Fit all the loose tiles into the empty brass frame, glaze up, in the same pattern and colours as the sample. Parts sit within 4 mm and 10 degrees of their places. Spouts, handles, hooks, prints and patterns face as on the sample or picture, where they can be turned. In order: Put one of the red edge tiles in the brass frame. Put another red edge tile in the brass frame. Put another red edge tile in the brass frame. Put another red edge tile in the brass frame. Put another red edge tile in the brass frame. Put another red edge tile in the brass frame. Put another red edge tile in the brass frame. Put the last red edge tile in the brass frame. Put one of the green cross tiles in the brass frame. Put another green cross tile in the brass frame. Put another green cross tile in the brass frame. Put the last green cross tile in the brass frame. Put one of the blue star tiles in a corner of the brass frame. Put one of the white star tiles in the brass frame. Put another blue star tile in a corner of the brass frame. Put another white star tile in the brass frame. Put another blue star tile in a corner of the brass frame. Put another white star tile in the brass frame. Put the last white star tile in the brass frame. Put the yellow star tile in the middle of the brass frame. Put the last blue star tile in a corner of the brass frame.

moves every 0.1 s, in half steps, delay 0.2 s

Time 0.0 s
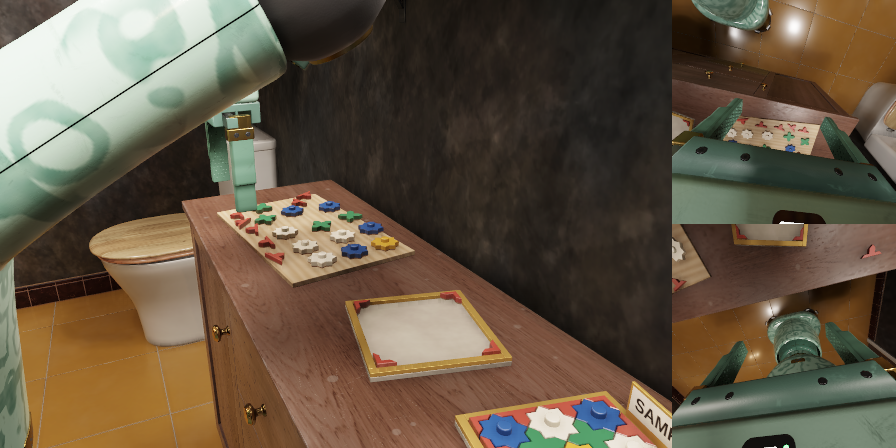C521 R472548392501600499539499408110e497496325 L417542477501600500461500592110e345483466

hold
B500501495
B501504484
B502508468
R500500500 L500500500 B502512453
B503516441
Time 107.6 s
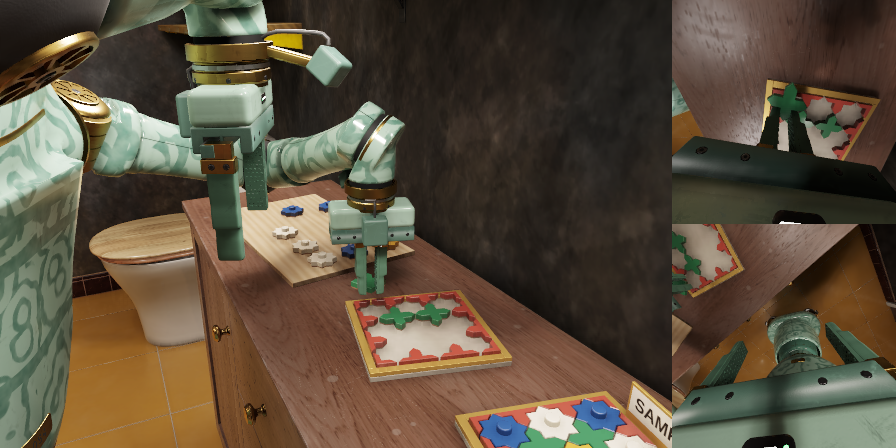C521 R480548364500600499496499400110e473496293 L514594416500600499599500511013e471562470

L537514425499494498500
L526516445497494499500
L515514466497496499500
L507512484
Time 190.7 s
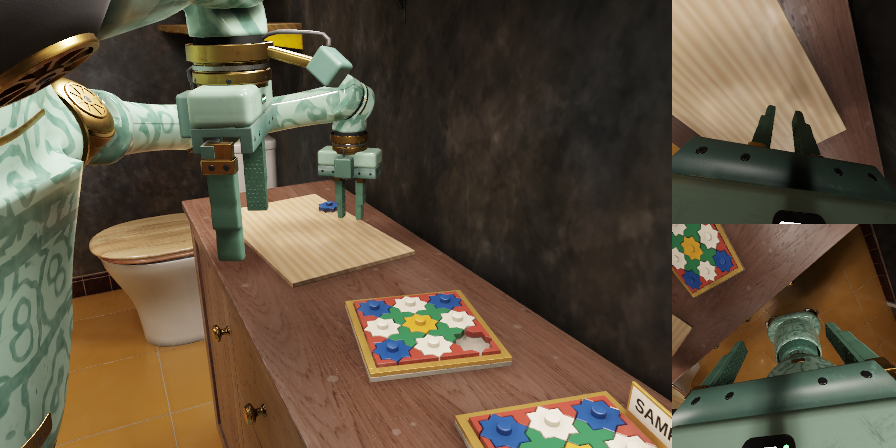C521 R480548364500600499496499400110e473496293 L506592496501600499595499467025e435548500

L471504605500502500500
L473508601502504499500
L476510593
L479512575503502501500
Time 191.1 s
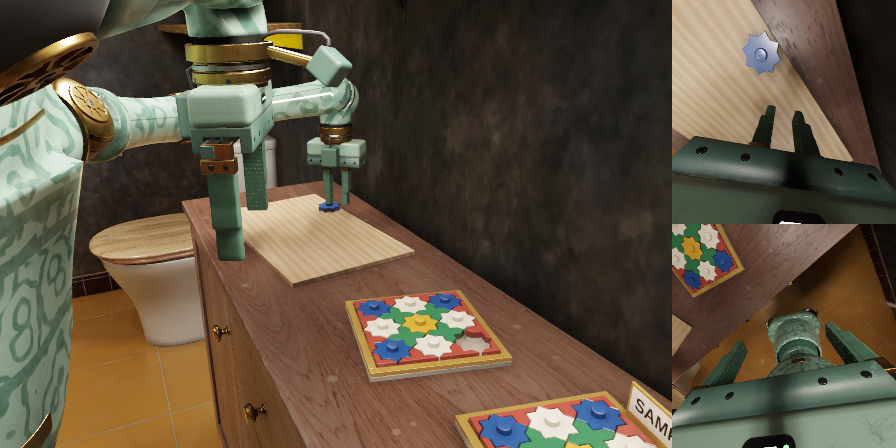C521 R480548364500600499496499400110e473496293 L500593522501600498594498465025e430545503

L486512555503502501500
L491510533
L496506514502502499500
L499502503
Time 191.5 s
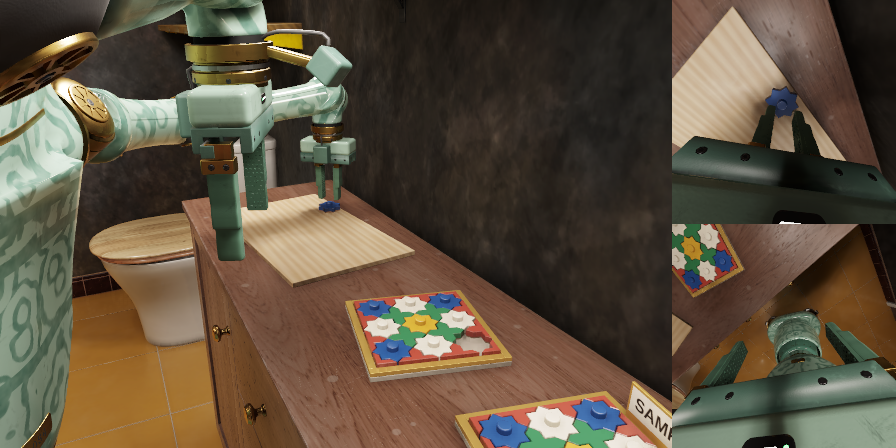C521 R480548364500600499496499400110e473496293 L496596534501600499593499464025e431546502

L500500500
L500500500500500500500
hold
hold
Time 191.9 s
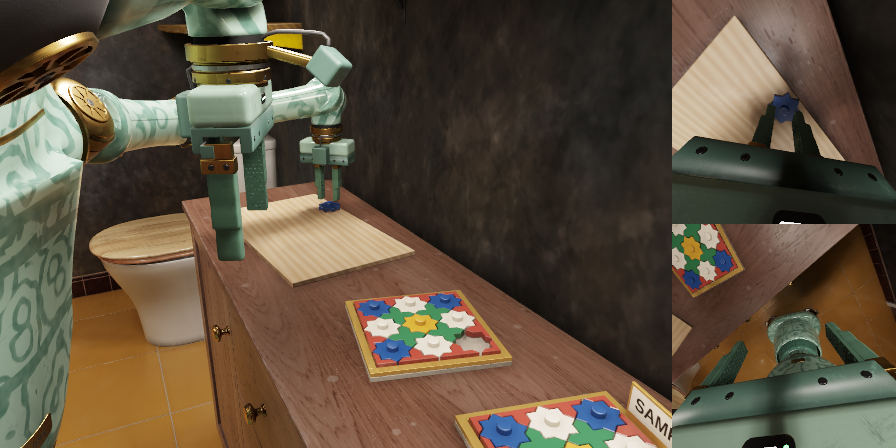C521 R480548364500600499496499400110e473496293 L496597535501600500593498463025e431546502

hold
L499504498
L500510500
L500512500
L500510500
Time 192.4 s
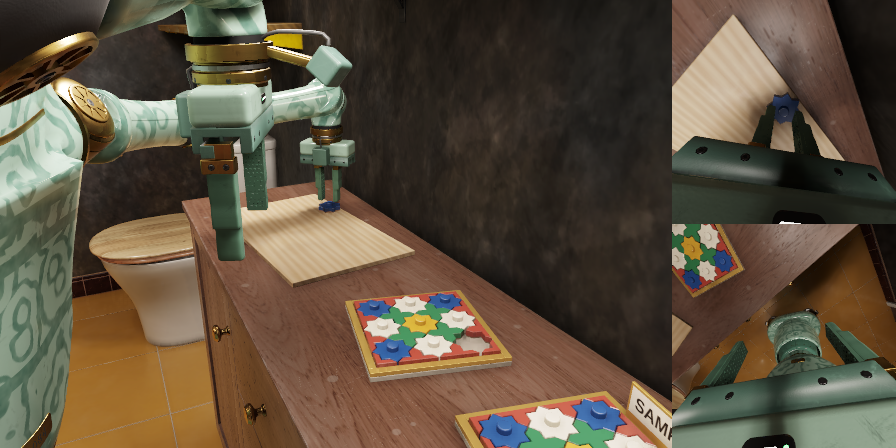C521 R480548364500600499496499400110e473496293 L496598535501600500593499463025e431547502

hold
hold
hold
L497500499500500500475
hold
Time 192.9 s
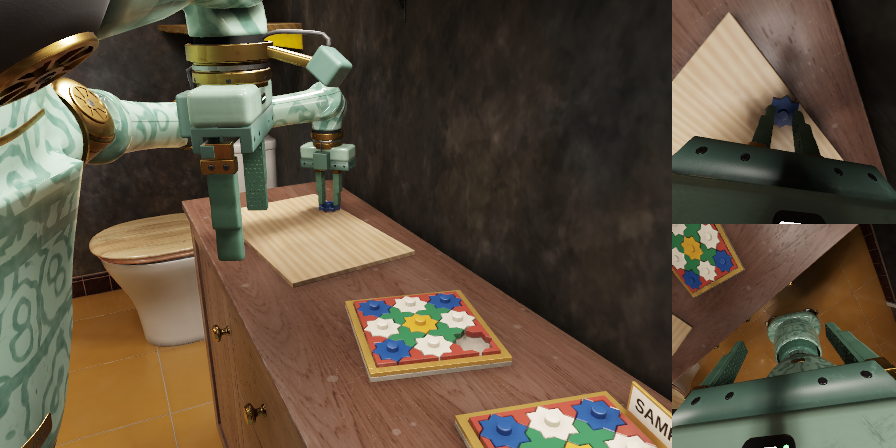C521 R480548364500600499496499400110e473496293 L497599535501600499593498463025e432547502

hold
L500498500
hold
hold
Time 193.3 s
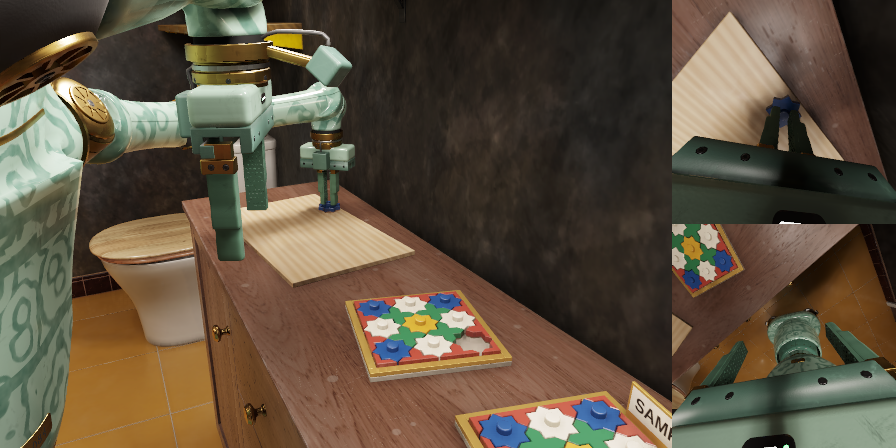C521 R480548364500600499496499400110e473496293 L496599535501600499593498463013e431547502

hold
L500490500
L499480498
L501468495
L504460486
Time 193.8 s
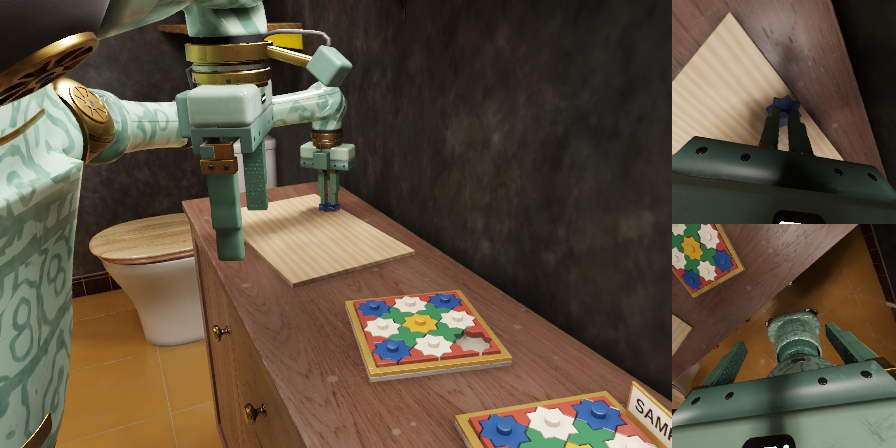C521 R480548364500600499496499400110e473496293 L497599535501600499593499463013e432547502

L513466462500502500500
L521480437500506500500
L528492414500506500500
L533496397498506501500
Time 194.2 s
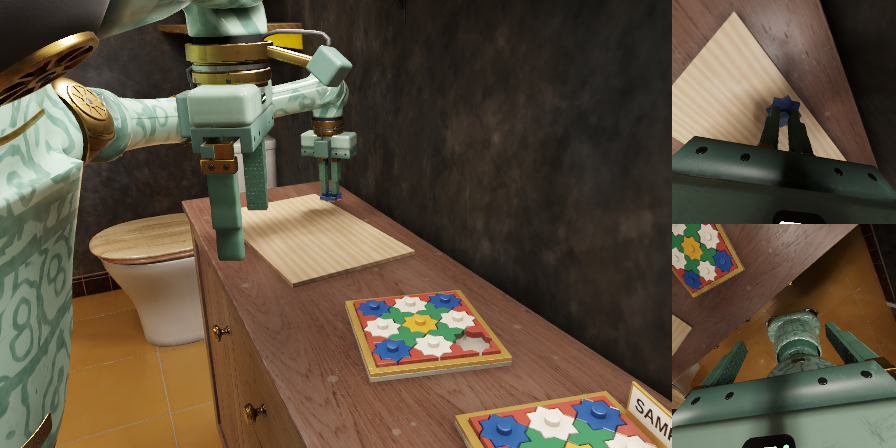C521 R480548364500600499496499400110e473496293 L499591529501600500593499462013e431545502

L536498391498506501500
L538500390497506499500
L538500390497506499500
L538500390
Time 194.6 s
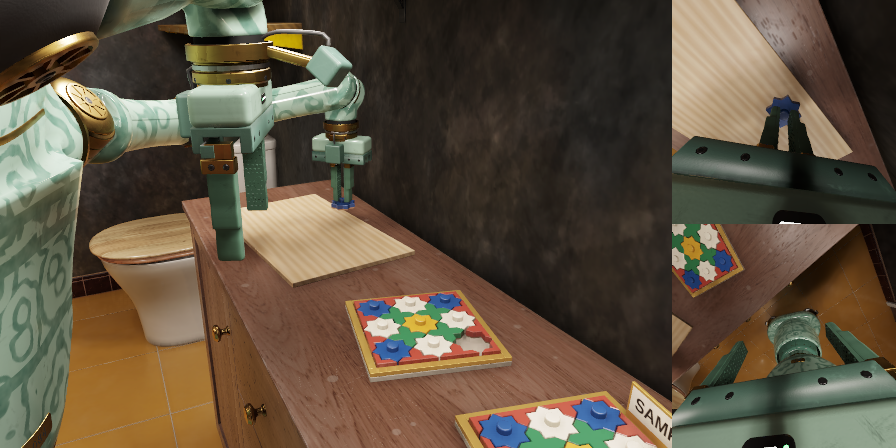C521 R480548364500600499496499400110e473496293 L506591508501600500591499458013e435548501

L538500390500506500500
L536500391500506500500
L536498391500506500500
L538498390499506498500
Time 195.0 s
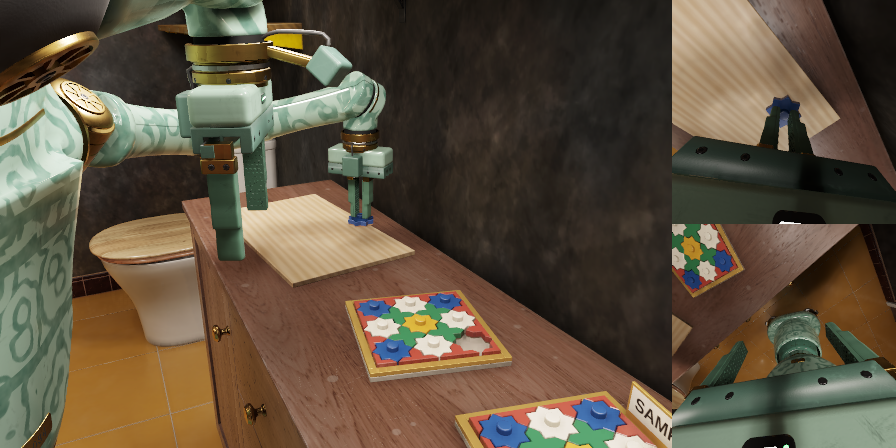C521 R480548364500600499496499400110e473496293 L514591485501600500589499454013e445552495

L536498391499506498500
L537498393498506501500
L537498393498506501500
L537500393499506498500e561514439
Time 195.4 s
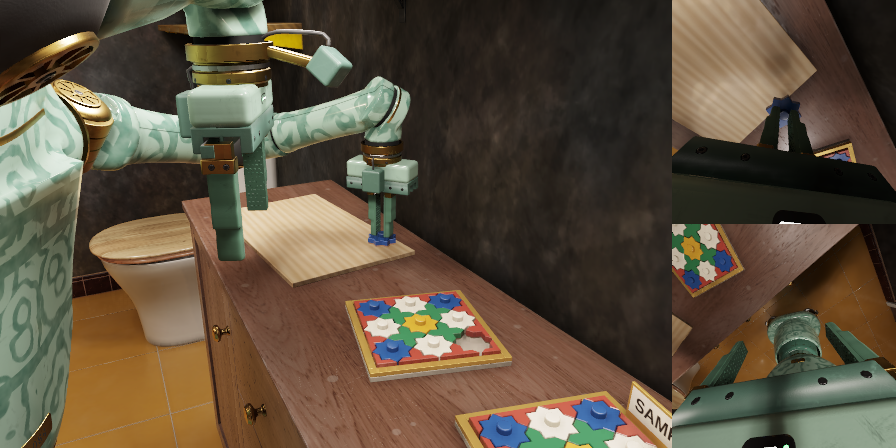C521 R480548364500600499496499400110e473496293 L522591461501600499587499451013e458555486

L536500391499504498500e558512433
L536498391500504500500e559506426
L536498391500506500500
L536500391501506497500
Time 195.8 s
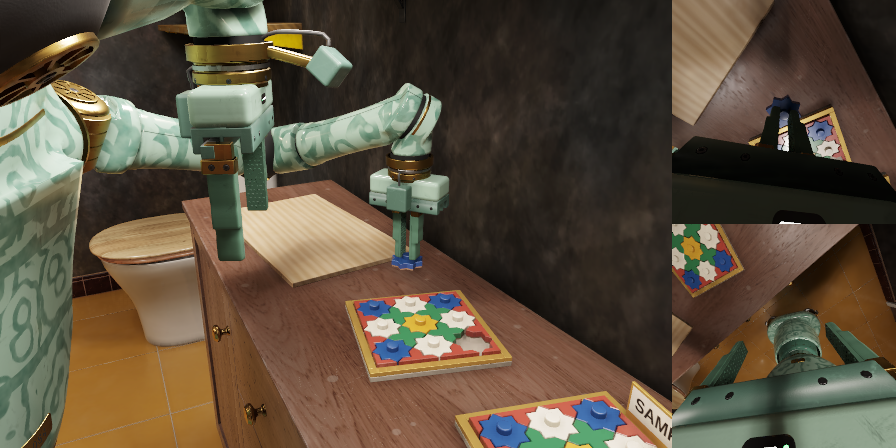C521 R480548364500600499496499400110e473496293 L530591438500600499585499448013e471557472

L535504394501506497500
L535506396499506498500
L531512406499506498500
L527514419499506498500
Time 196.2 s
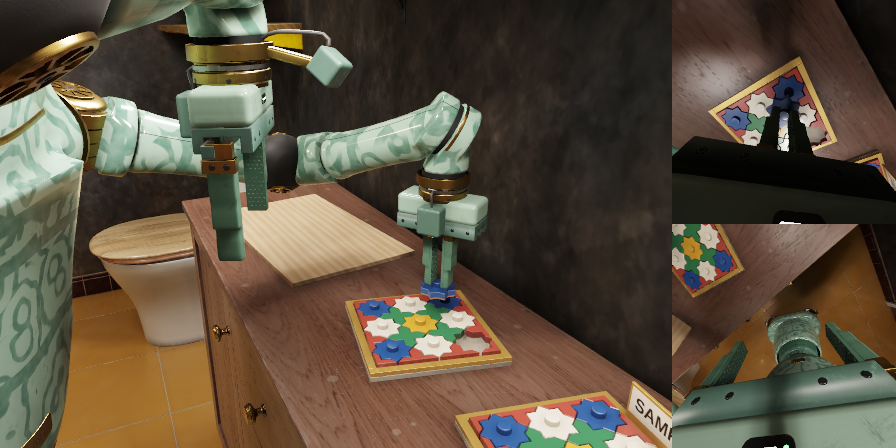C521 R480548364500600499496499400110e473496293 L536591418500600499583499444013e479556458

L520514442
L512512465499502498500
L505510485
L500508496
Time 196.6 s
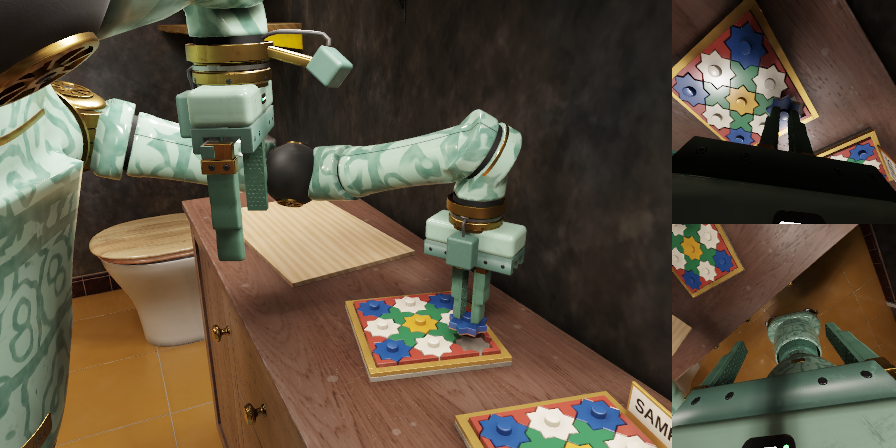C521 R480548364500600499496499400110e473496293 L543594400500600499581499441013e485557440

hold
hold
hold
hold
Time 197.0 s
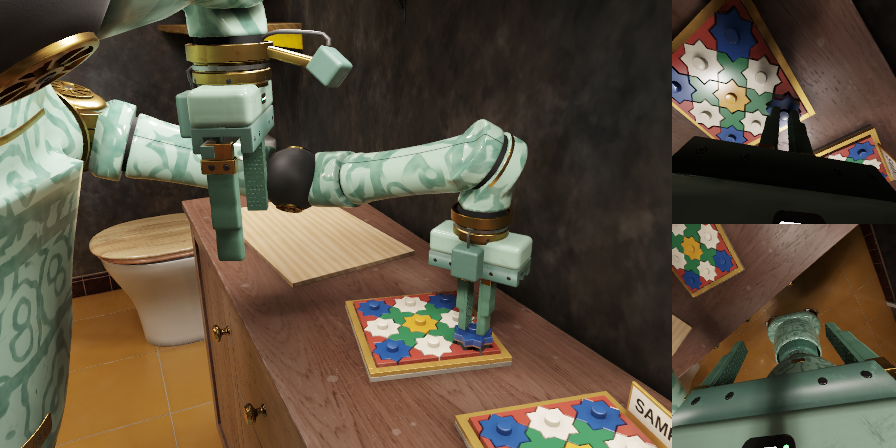C521 R480548364500600499496499400110e473496293 L543596398501600499581499441013e485557440

hold
L501500502500502500500
L501502502
L498506501
L497510499
L498512501
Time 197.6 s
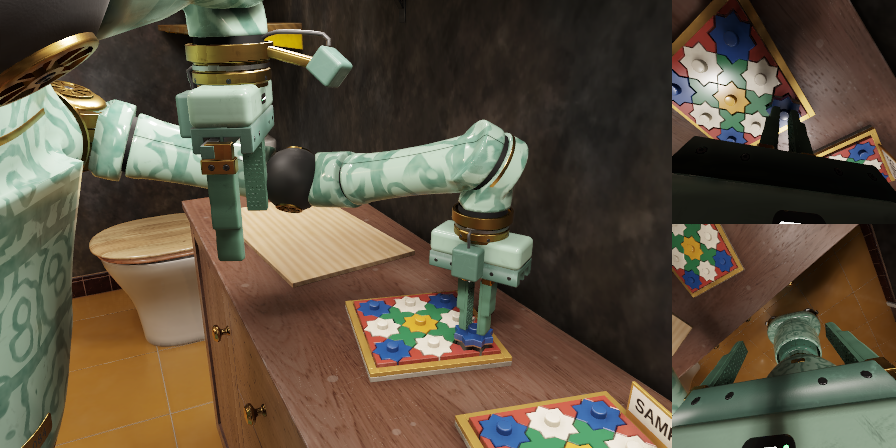C521 R480548364500600499496499400110e473496293 L543597399501600499580499440013e485558440

L500512500
L500508500
L497504499
hold
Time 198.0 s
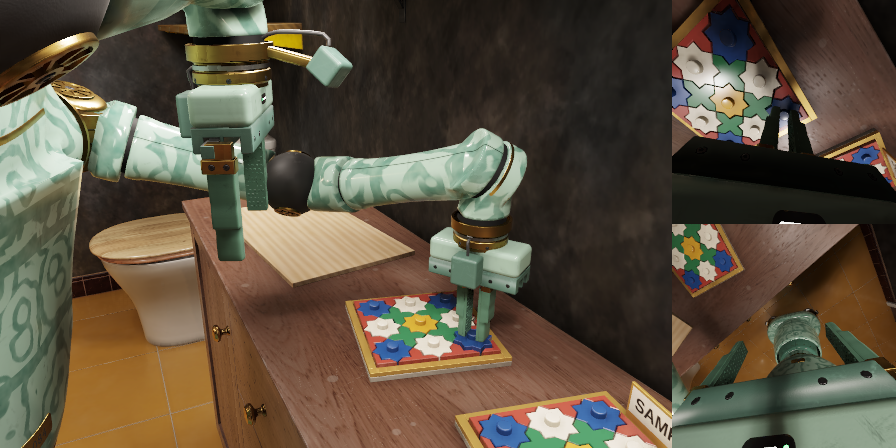C521 R480548364500600499496499400110e473496293 L543599399501600499580499440013e484559440

hold
hold
L500500500500500500540
L500500500500500500540
L500498500500500500538
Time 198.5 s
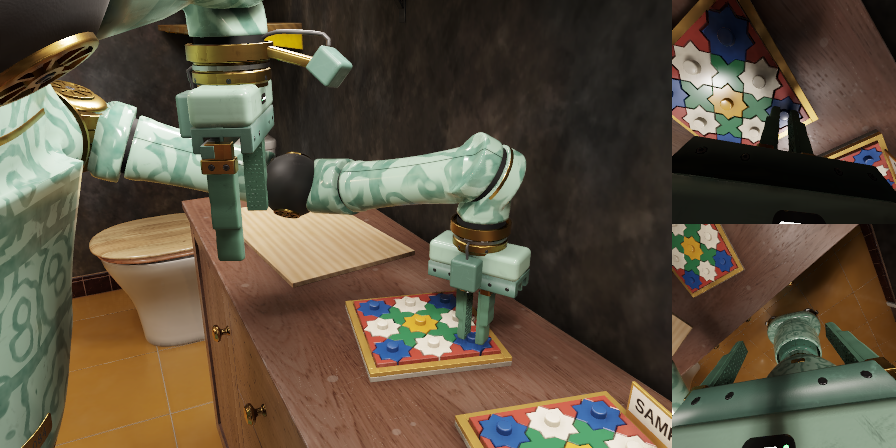C521 R480548364500600499496499400110e473496293 L543600399501600499580499440013e484559440

hold
L497498499
hold
L500492500
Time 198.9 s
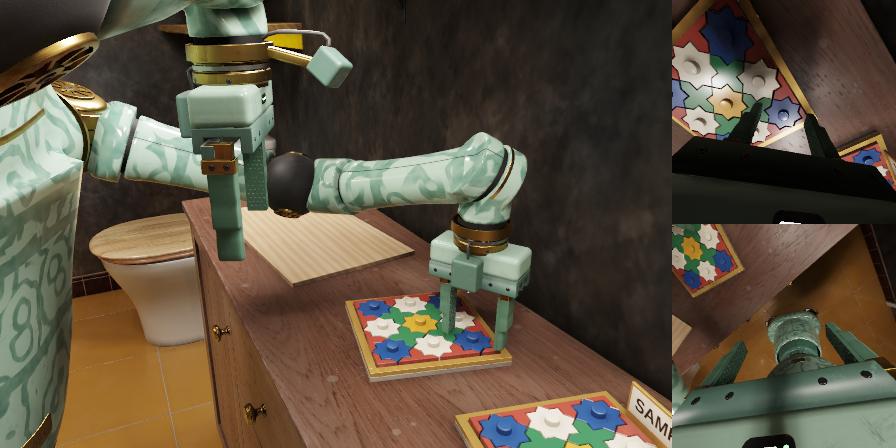C521 R480548364500600499496499400110e473496293 L543600399501600499580499440059e484559440

L500480500
L498460501
L495438503
L483422510
